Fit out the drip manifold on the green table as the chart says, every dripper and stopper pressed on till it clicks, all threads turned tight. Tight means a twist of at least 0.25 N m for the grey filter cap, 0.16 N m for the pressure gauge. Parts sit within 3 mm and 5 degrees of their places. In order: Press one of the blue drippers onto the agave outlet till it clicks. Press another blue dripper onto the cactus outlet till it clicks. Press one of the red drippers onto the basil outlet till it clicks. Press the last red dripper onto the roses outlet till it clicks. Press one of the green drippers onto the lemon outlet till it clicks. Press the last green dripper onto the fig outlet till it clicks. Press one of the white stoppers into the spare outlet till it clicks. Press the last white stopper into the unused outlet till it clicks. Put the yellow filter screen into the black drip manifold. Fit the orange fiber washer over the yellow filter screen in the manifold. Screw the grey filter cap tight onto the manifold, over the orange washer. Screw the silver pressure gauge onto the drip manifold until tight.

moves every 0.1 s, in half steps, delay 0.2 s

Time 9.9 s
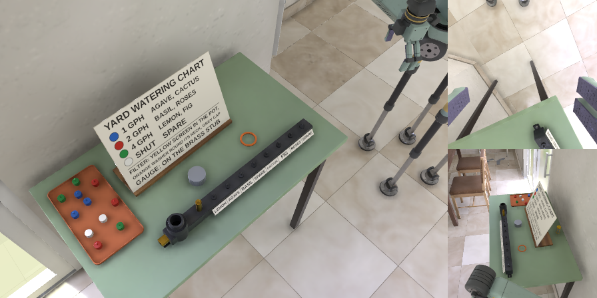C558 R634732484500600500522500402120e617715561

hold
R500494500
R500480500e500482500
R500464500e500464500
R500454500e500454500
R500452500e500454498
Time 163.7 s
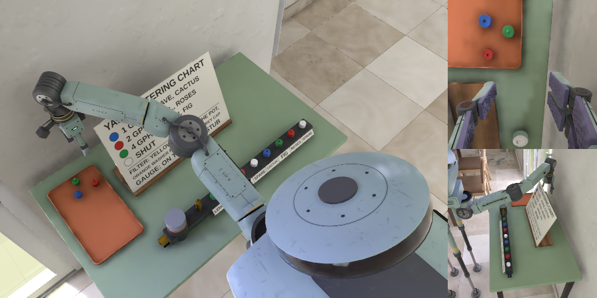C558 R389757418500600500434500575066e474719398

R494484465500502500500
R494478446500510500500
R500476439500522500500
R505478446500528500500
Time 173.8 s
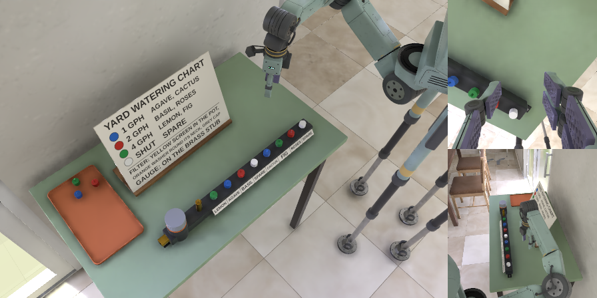C558 R534743462500600500526500597054e589705529

B523457557
B523456558
B522456558
B522456558
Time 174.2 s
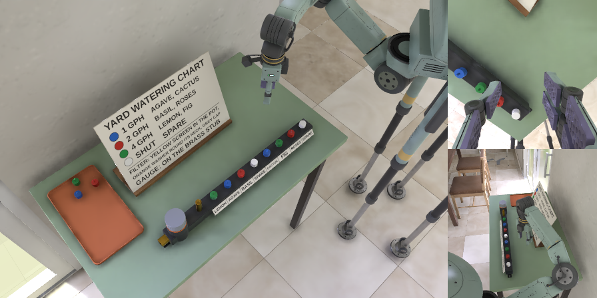C558 R531743455500600500509500600054e574705530

B522457557
B522458556
B522458556
B522457557
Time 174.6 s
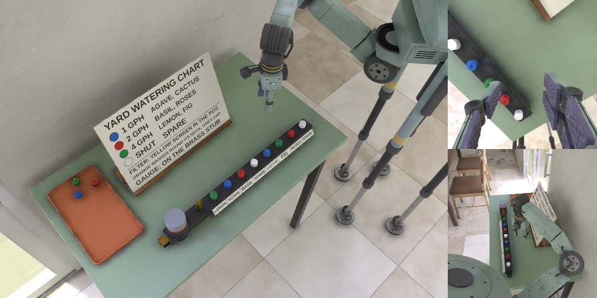C558 R530743447500600500491500600054e559705529

B522458555
B521460552
B520460552
B519461551
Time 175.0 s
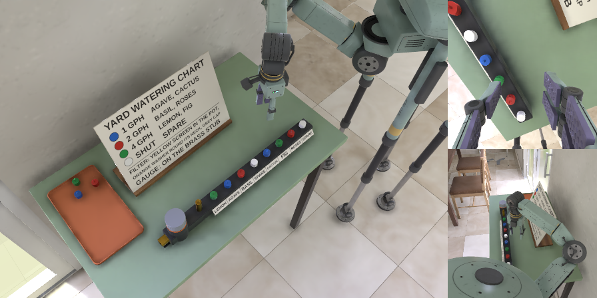C558 R530743440500600500474500597054e544705526

B518464548
B518466546
B517467544
B516468542
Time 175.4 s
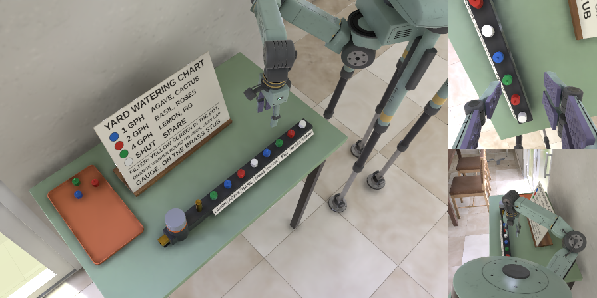C558 R531743433500600500459500591054e532705520

B514470538
B513472536
B512475533
B511478529
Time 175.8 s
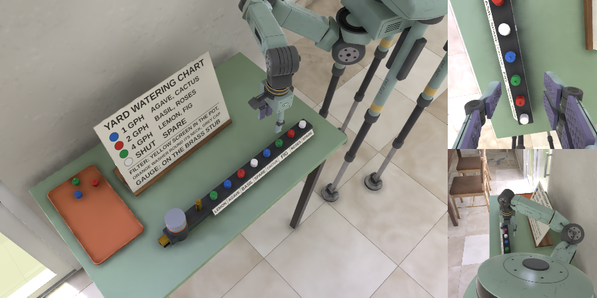C558 R533743428500600500448500585054e523705514

B510480526
B509483523
B507486519
B506488516
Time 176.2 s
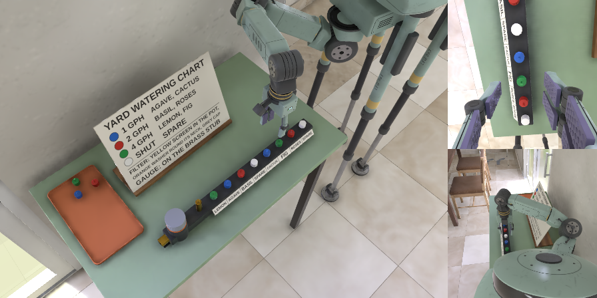C558 R535743424500600500440500580054e516705509

B504490512
B503493508
B502496505
hold
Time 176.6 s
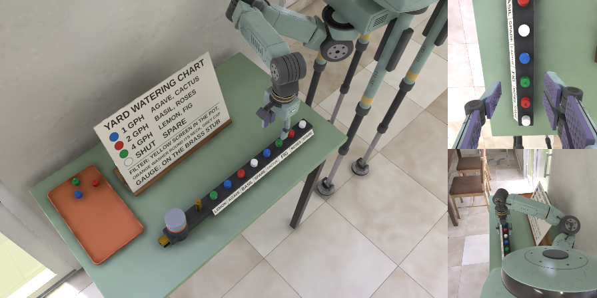C558 R536743422500600500436500577054e513705506

hold
hold
B502500500
B511503500
B524506500
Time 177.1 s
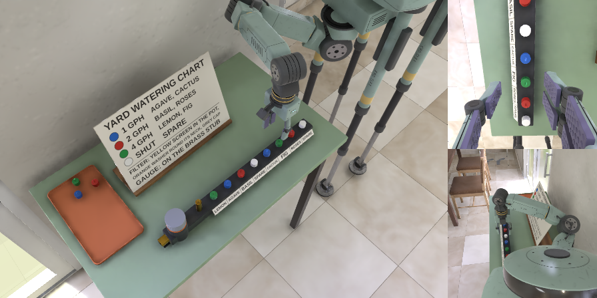C558 R536743422500600500435500576054e512705506

B531508500
B526507500
B513504500
hold
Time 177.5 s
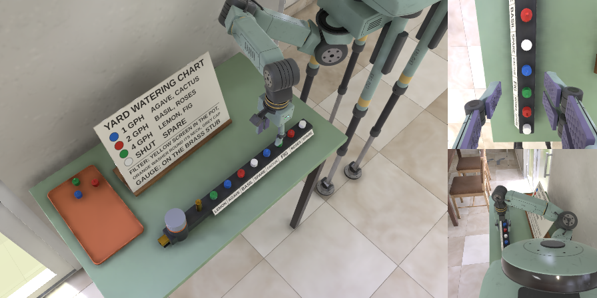C558 R530743415500600500435500576053e506705500

hold
hold
hold
hold
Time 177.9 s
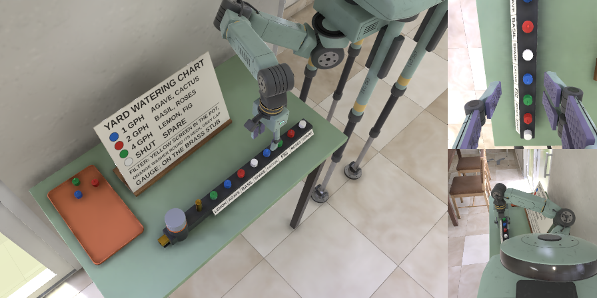C558 R528743413500600500435500576054e504705497

hold
R482492501493500507500
R459484504488500514500
R438476506490500515500
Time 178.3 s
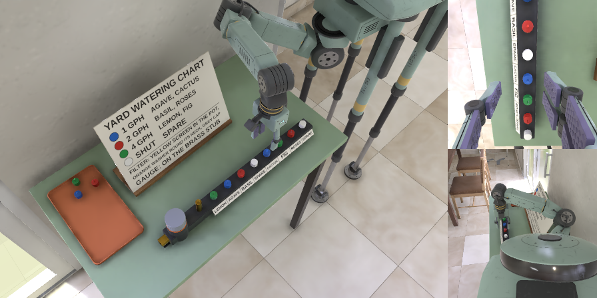C558 R527743413499600499435500576054e504705497

R424470508493500509500
R412464508493500507500
R403460509493498507500
R403460511495498507500
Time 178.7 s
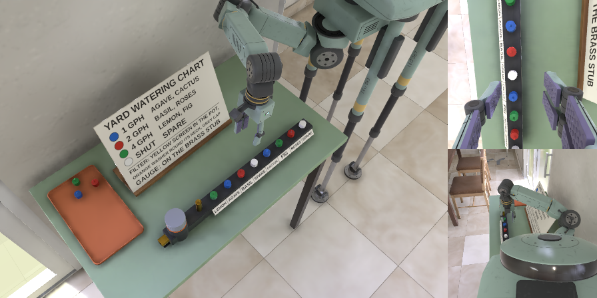C558 R513737414491599491435500576054e504704503

R403462511494498509500
R399462508494500509500
R403462509494500509500
R405462509494498509500
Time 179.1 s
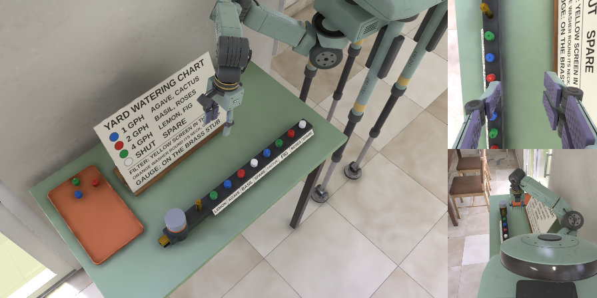C558 R491728416485598487434500575054e504704507

R405462513493500507500
R404464519493500507500
R403468525495500507500
R406474532
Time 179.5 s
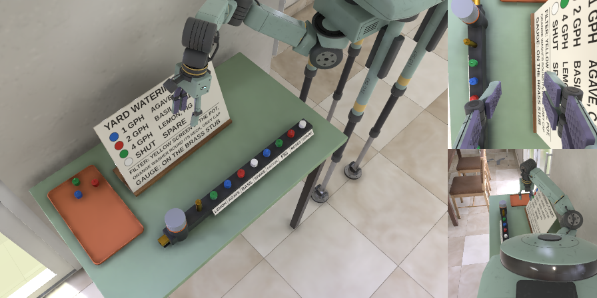C558 R469720419481597482434501575054e505703506

R407478540
R413482549
R416488559
R421492566
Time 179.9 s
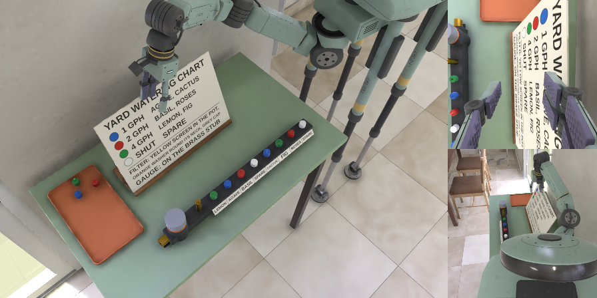C558 R449714427479596481434501575054e505702503

R426500569
R432514570
R439534565
R462564549507500495500
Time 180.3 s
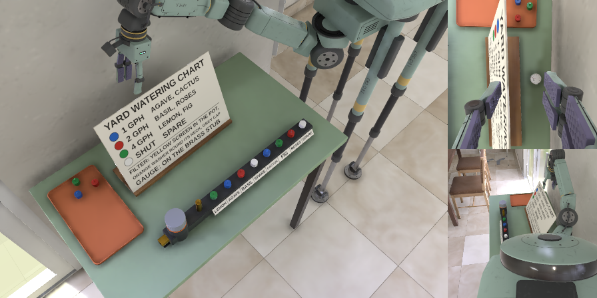C558 R431713442479596480434501575054e506702500

R485590528514500486500
R502602511517500482500
R509606506517500482500
R510604504517500482500
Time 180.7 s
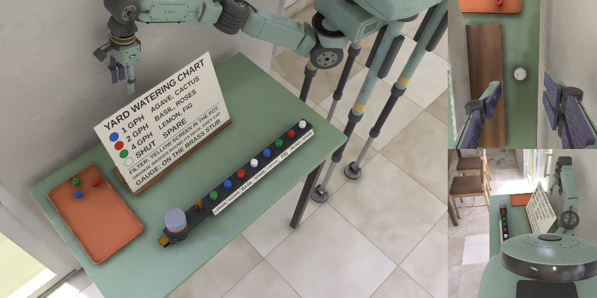C558 R425729451486598487434500575054e503708502

R506606501515500482500
R501606494510500487500
R496602489505500495500
R494590489
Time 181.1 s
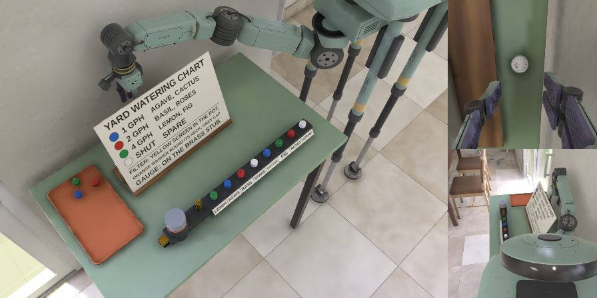C558 R426753451498600498434500575054e498718501

R496580489
R497558493500500500500
R498538498
R500518500
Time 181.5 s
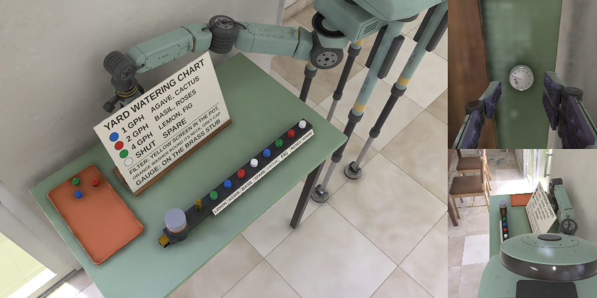C558 R425772449500600500434500575054e496728503

hold
R500500500
hold
R500502500
R504510503
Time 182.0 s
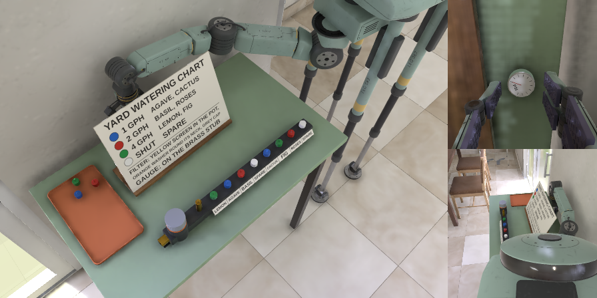C558 R425775449500600500434500575054e495731504

R506520503
R506530501e494520511
R502534500e496524510
R500526502
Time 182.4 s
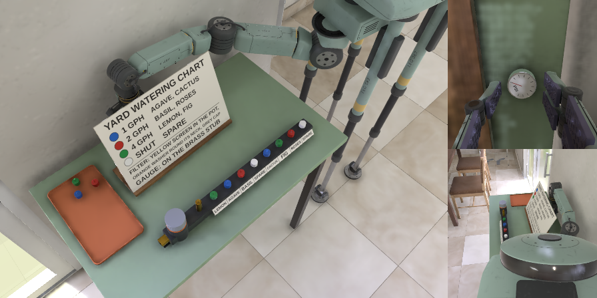C558 R426778449500600500434500575053e495732506

R502518500
hold
R500502500
hold
